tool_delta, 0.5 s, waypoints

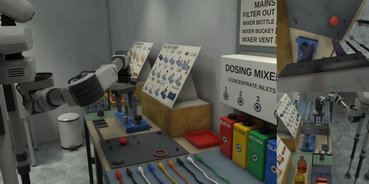R -76 339 1156, 0 100 0, -70 0 -71, 60. Base. Camera 485, -1 23 97, 100 5 0

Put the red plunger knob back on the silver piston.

R546558576500500389500 B500500500
